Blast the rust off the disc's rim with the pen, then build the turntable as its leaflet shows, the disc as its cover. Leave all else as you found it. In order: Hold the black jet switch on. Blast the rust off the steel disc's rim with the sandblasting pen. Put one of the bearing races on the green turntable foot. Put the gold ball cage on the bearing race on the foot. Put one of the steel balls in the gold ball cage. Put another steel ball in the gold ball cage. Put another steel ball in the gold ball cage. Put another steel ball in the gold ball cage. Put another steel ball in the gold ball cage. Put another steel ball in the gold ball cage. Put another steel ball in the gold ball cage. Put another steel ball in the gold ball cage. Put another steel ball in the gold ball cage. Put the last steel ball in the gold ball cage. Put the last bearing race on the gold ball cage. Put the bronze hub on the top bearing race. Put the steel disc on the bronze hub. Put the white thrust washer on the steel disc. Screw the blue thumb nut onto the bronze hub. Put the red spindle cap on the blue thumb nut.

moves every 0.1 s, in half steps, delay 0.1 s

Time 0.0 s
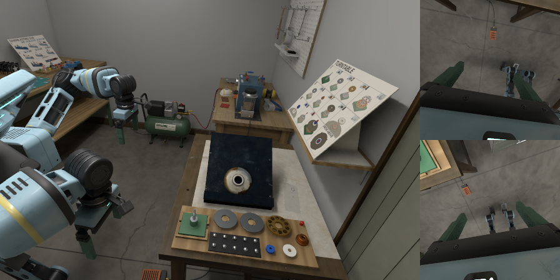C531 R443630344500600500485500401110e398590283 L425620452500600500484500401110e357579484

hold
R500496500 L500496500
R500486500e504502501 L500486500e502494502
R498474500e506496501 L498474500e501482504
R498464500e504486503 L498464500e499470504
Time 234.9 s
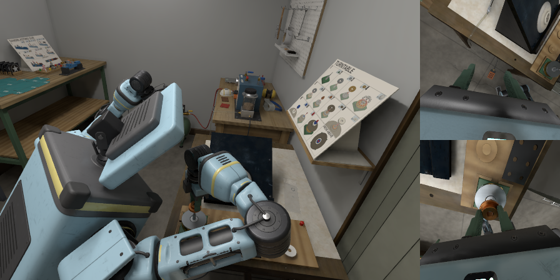C531 R498656397500600499542499409032e541601332 L456619486541590510525499403065e385625502

R501504496502500500500
R501510494
R499520496
R498526500
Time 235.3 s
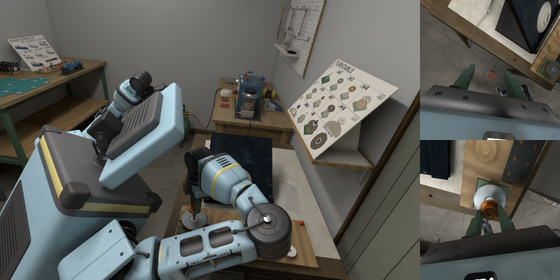C531 R498658396500600500541500409032e541602331 L456619486541590510525499403065e385625502

R500528500
R500528500
R500524500
R500516500
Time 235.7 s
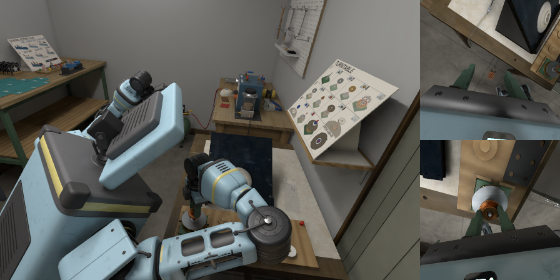C531 R498663396500600500541500409032e542605332 L456619486541591510525499403065e385625502

R500508500
hold
hold
hold
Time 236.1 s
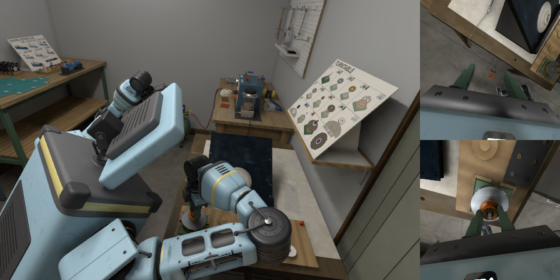C531 R498666396500600500542500409032e542606332 L456619486541590510525499403065e385625502

hold
hold
hold
R500510500e500498500
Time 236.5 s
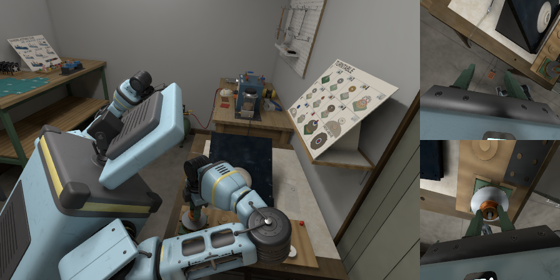C531 R498666396500600500542500409032e542606332 L456619486541590510525499403065e385625502

R500520500
R498522500
R500520500500500500510
R500510500500500500509
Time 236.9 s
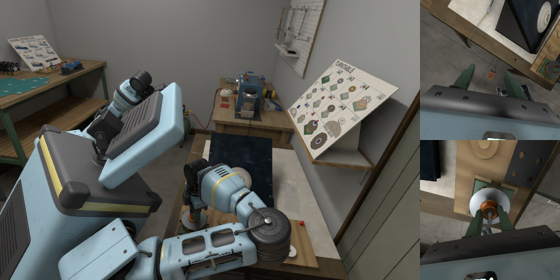C531 R498670396500600500541500409032e542607333 L456619486541591510525499403065e385625502

hold
hold
R500498500
R500486500
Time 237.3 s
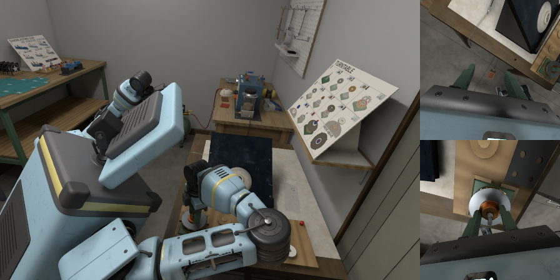C531 R498670396500600500541500409041e543608333 L456619486541590510525499403065e385625502

R500468500
R504442503502500500500
R511426510504500499504
R529438528512500500500e494474481
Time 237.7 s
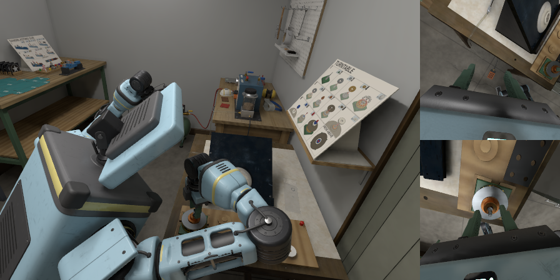C531 R499661397500600501541501409041e542605332 L456619486541590510525499403065e385625502

R548462547522500499506
R566478561531500498500
R574484568535500497505
R577484571535500497500
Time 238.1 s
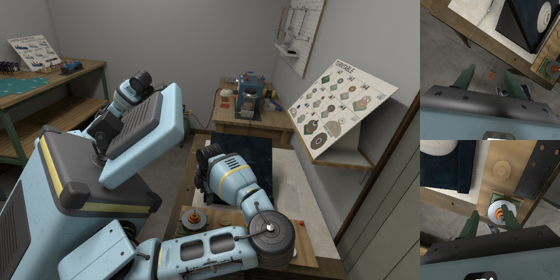C531 R508653405501599516542514410050e542603328 L456619486541590510525499403065e385625502

R575484573537500497505e506520483
R577484573537500497500e506520485
R577486571535500497503e507528493
R577494571531500496500e506528503
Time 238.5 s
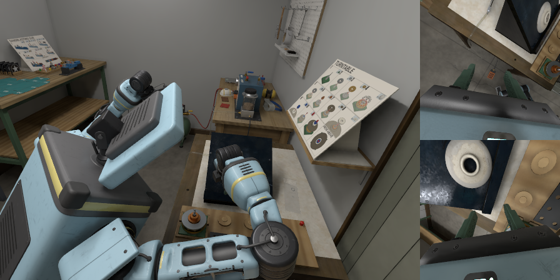C531 R526649423503590544542539418063e543608324 L456619486541590510525499403065e385625502

R576506569525500497500e506528517
R566516561516500498500e505524525
R554520550510500499500
R536522531
